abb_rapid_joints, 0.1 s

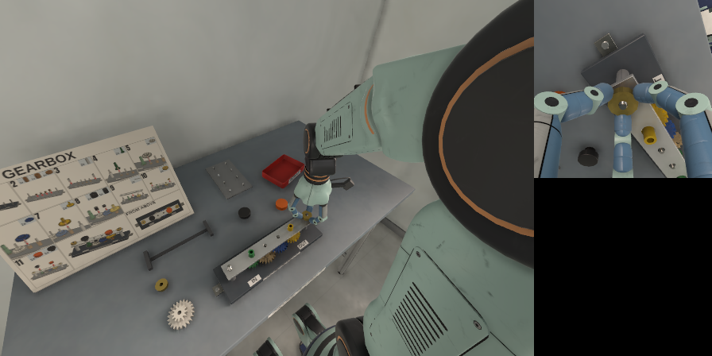R joints 29 -9 130 7 49 -152, 257 -145 84, 0 0 -100, -48 88 0, 24, tips 0 -19 146, 17 10 146, -18 10 146. Torso joints 165. Base. Camera 46 161 569, 58 -43 -69, -60 -80 0
MoveAbsJ [29.3,-9.0,130.3,6.9,49.2,-151.8], vmax, fine, tool0;
g_MoveTo 23.7;
Set_thumb [0.0,-19.2,146.2];
Set_index [16.6,10.1,146.3];
Set_middle [-18.3,10.3,146.2];
Set_torso [164.6];
Set_base [0.0,0.0,0.0];

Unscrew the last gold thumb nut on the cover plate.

MoveAbsJ [29.1,-9.0,130.3,6.9,49.2,-167.6], vmax, fine, tool0;
g_MoveTo 27.8;
Set_thumb [0.0,-22.2,146.2];
Set_index [19.6,11.1,146.3];
Set_middle [-20.3,11.3,146.2];
